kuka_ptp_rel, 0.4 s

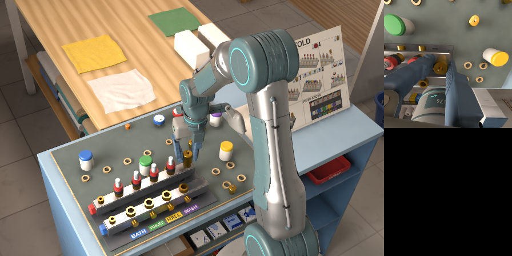R joints 7 21 122 0 37 -172, 467 -50 97, -1 0 -100, -26 -97 0, 29. Torso joints 214. Base. Camera -330 502 1172, 59 -40 -70, -52 -85 5

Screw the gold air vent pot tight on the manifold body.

PTP_REL {A1 -0.57, A2 -0.72, A3 1.24, A4 0.19, A5 -0.59, A6 29.01}
GRIP(20.9)
